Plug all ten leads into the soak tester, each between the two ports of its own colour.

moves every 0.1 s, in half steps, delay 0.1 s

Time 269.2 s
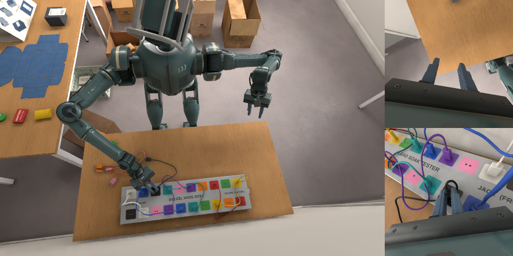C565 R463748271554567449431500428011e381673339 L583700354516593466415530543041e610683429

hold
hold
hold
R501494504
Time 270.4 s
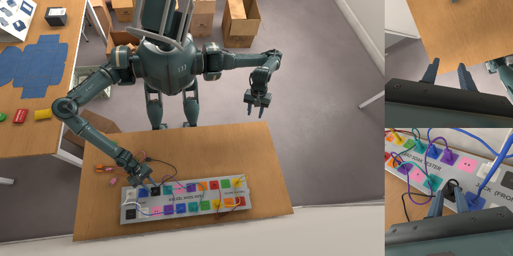C565 R460744274554567450431501428025e377669342 L583700354516593466415530543041e610683429

R476468530505492523500e485468517
R476470532506490529500e491472514
R479470535509488533500e492476512
R482472541511488532500e499480506
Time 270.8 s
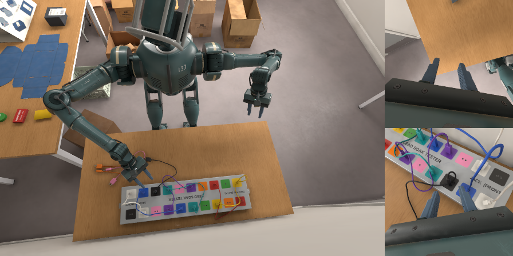C565 R454735281544577454436492424043e373662346 L583700355516593466415530543041e610683429

R489478543511488532500e505476503
R494484546511486532500e514470499
R496492550511486532500e522466495
R499498551511486530500
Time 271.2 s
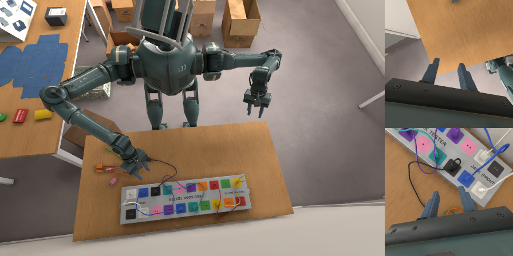C565 R451730290528589464447484417043e374657347 L583700355516593466415530543041e610683429

R499504551513486530500
R499508551515486530500
R500514549515486530500
R500518547515486530500
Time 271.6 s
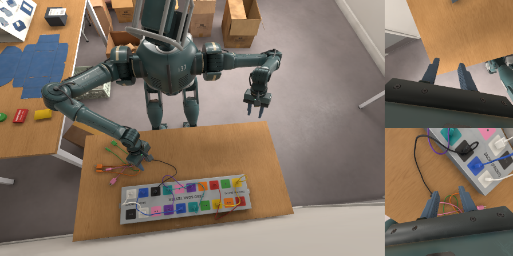C565 R450731302510596475461481410043e381651345 L583700355516593466415530543041e610683429

R499526543517486529500
R500532539518484527500
R500540531518484527500
R501546522518486527500
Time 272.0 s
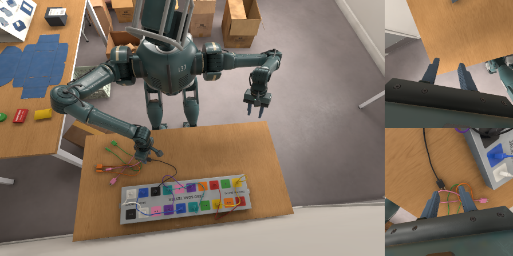C565 R450736311491599487475485404043e390650340 L583700355516593466415530543041e610683429

R501546514520486526500e564518472
R500538508520486524500
R501526504514488519500
R500518502511492514500
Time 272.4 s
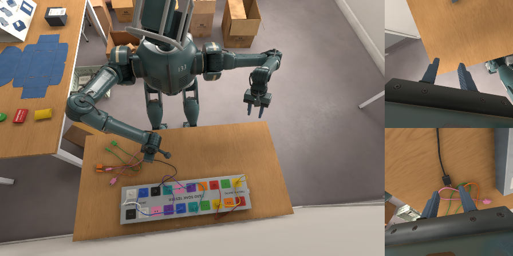C565 R450744315474597498487494401043e403654334 L583699355516593466415530543041e610683429

R500508500506496507500
hold
R500500500500500500500
hold
R500500500500500502500
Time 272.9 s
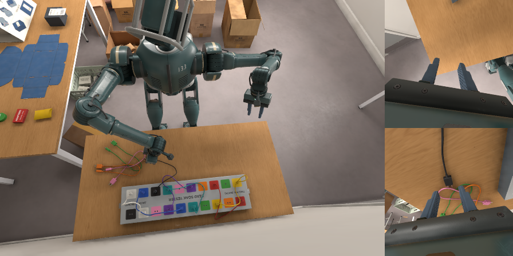C565 R450747315466594502492500400043e408656333 L583700355516593466415530543041e610683429

R498506500502500508500
R496516499501500514500
R492528500501500522500e538532488
R490536500502500530500e546546486
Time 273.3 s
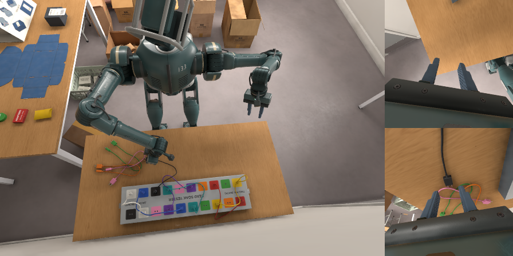C565 R449749315461592503492500400043e411657332 L583700355516593466415530543041e610683429

R492538500503500534500e559552487
R494536501503500532500e566546492
R496532501502500526500e554540496
R498524500500500518500e539528500
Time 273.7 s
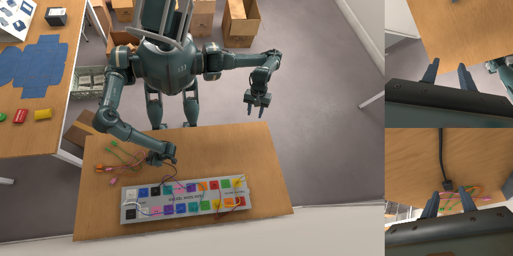C565 R447757315440580505492500400043e423668329 L583700355516593466415530543041e610683429

R500516500500500510500
R500510500
hold
hold
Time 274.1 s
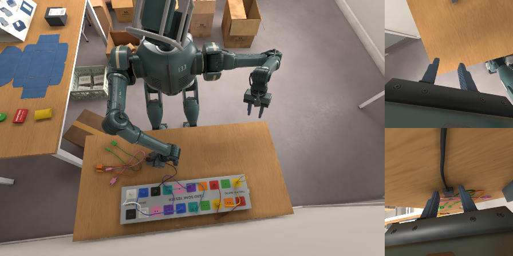C565 R447760315433574505492500400043e429672329 L583700355516593466415530543041e610683429

R500504502500500498460
R500504502500500498460
R500504500500500498460
hold
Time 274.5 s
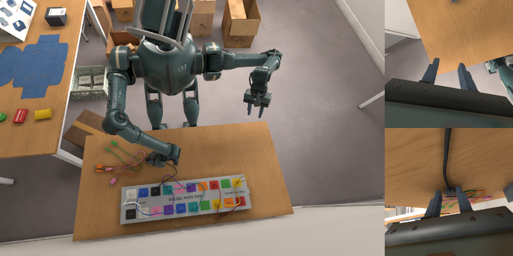C565 R447760316433574506492501400032e429672329 L583700355516593466415530543041e610683429

hold
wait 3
R497496497
R497484497496500499500
R497466497491502498500
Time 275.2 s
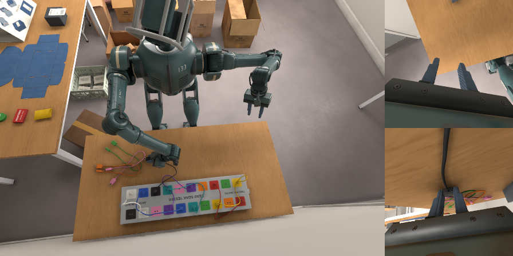C565 R447760315433574506492500400021e428672329 L583700355516593466415530543041e610683429

R494452493487506495500
R490450484479510490500
R484454475472512486500
R479458468470514484500e442464508
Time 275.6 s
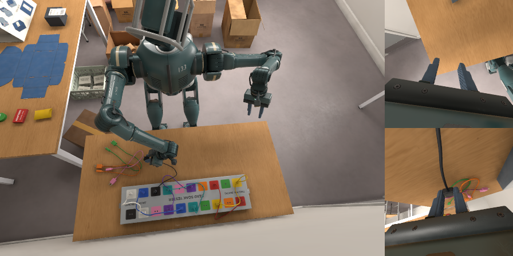C565 R446751313437577500488490401021e423663330 L583700355516593466415530543041e610683429

R476464464470514484500e436480508
R473470461470514484500e439484509
R473474459472514484500e445482512
R470478457471516482500e450480515
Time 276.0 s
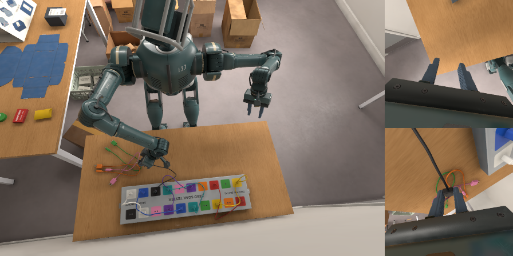C565 R441743306446583488475471408021e410657332 L583699355516593466415530543041e610683429

R470480457471516482500e450486515
R470482455473514481500e442500515
R470482455473514481500e438510515
R470484455473514479500
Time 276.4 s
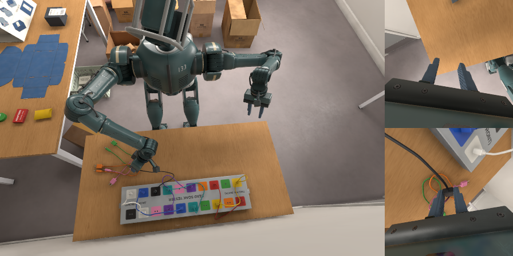C565 R435739296456586476460457419021e398655335 L583699355516593466415530543041e610683429

R470484455473516479500
R470482457475516479500
R472482455475514479500
R472484455476514476500
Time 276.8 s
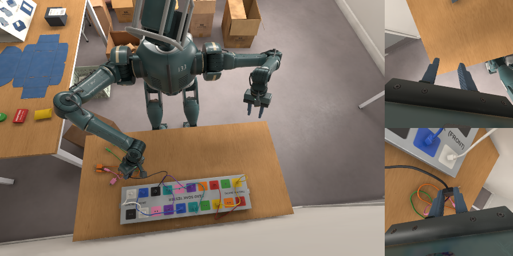C565 R428735287466587464444450434021e387656339 L583700355516593466415530543041e610683429

R473484453476516476500
R475484452476516474500
R477482452478514474500
R483482450478514474500
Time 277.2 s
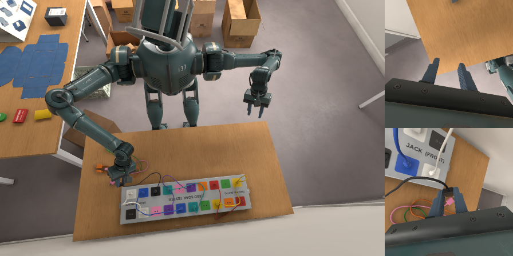C565 R423732276477584452428452450021e378658343 L583700355516593466415530543041e610683429

R489482451478514474500
R502484451480512474500
R514486452480512472500
R531492463480512472500e507512492
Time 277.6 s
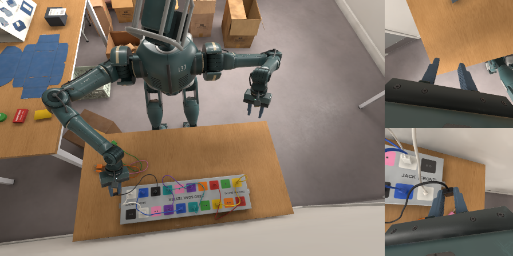C565 R420728267486580442416459464021e374662346 L583700355516593466415530543041e610683429

R543500472482512471500e512510489
R546510478482512471500
R542522479481512469500
R533536481481512469500
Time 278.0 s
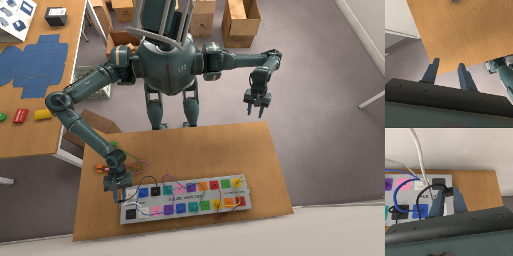C565 R429728258498572431405477479021e376665343 L583700355516593466415530543041e610683429

R523544485483510471500
R514544489486508474500
R505538493492506481500
R501528496496502489500
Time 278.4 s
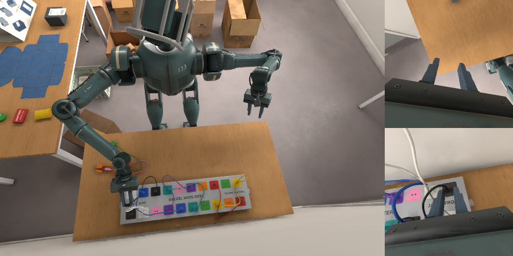C565 R434735255506564423401494487021e376675342 L583700355516593466415530543041e610683429

R502516498
R500508500500500500500
R500502500
hold
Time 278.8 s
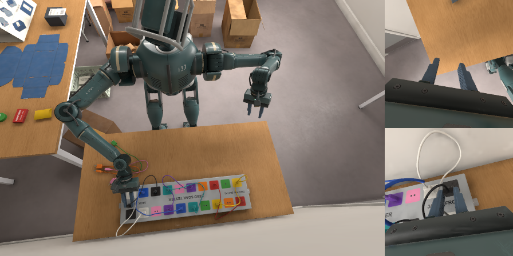C565 R435741254509561421401500489021e376679342 L583700355516593466415530543041e610683429

hold
hold
hold
hold
R500502482513500501500
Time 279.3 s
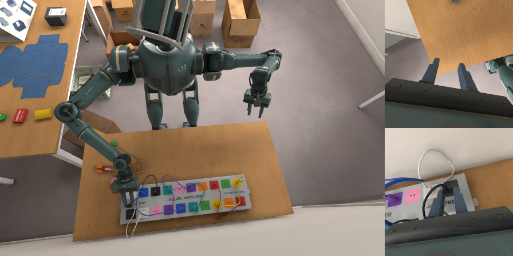C565 R434741254508561421401500489021e376679342 L583700355516593466415530543041e610683429

R501504465521498504500e538468477
R504502462517498502500e538478477
R504502471e527498484
R502506481e516506490
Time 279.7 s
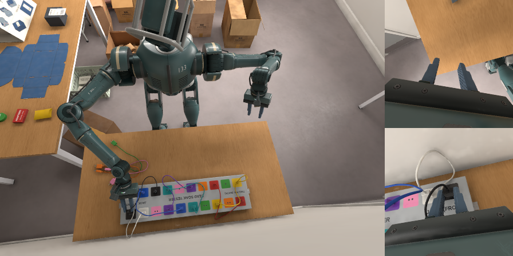C565 R435741249508569428401500489021e382675338 L583700355516593466415530543041e610683429

R502508489e511504494
R499510496
R500510498
R500512500
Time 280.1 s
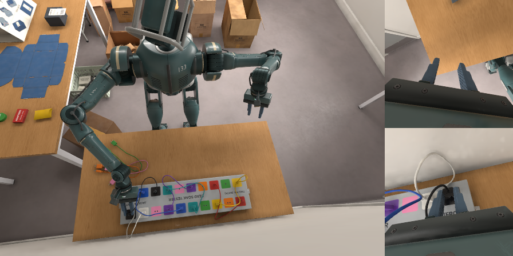C565 R435742246508569428401500489021e384676337 L583700355516593466415530543041e610683429

R500514500
R500518500
R500524500
R500524500
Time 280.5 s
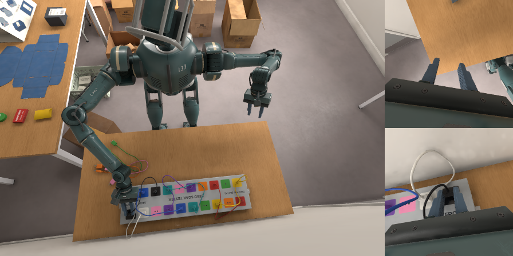C565 R435745246508569428401500489021e385678337 L583699355516593466415530543041e610683429

hold
hold
R500530500
R500542500
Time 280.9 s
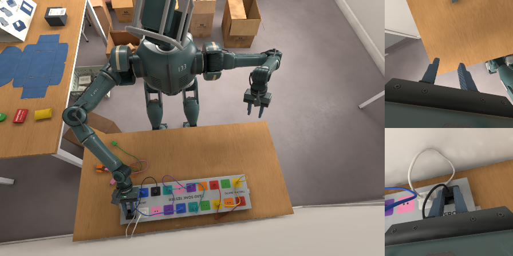C565 R435746246508568427401500489021e385678337 L583700355516593466415530543041e610683429

R500548500
R500548500
hold
R500542500
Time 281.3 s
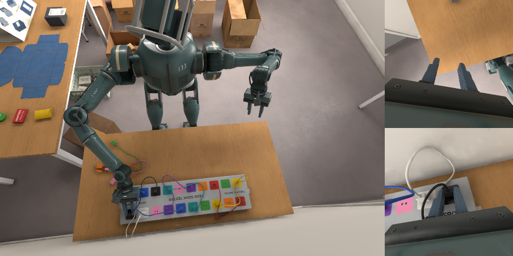C565 R435747246508567426401500489021e385680337 L583699355516593466415530543041e610683429

R500526502
R500510502
R502504502
R502498502
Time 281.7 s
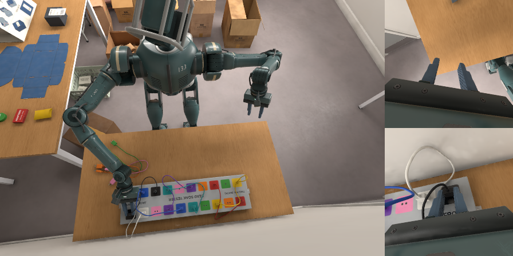C565 R435747246508568427401500489021e384680337 L583700355516593466415530543041e610683429

hold
hold
hold
R502498502500500502514
hold
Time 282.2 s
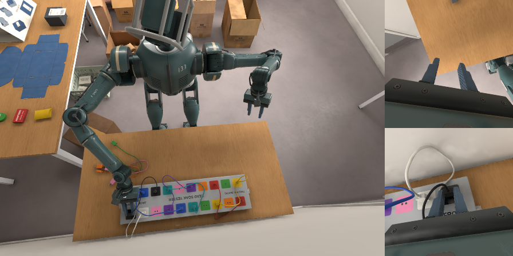C565 R435747246508569428401500489021e385680337 L583699354516593466415530543041e610683429

hold
R498500500502500500500
R498500500
R497496505
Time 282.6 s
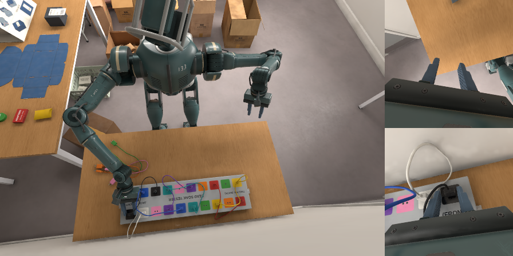C565 R435747246508569428401500489035e385679337 L583699355516593466415530543041e610683429

R498492511e492488502
R497486515
R496480519
R496480521
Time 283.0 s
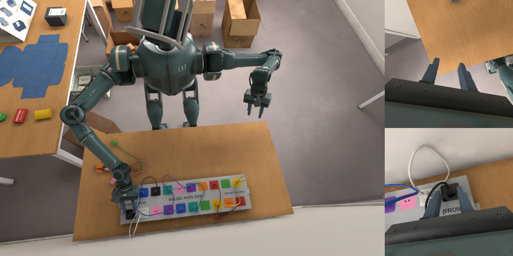C565 R435745248508569428401500489035e383677337 L583700355516593466415530543041e610683429

R498478521501496504507
R498478521502492510500
R499480523503488516500
R497480523505482523500
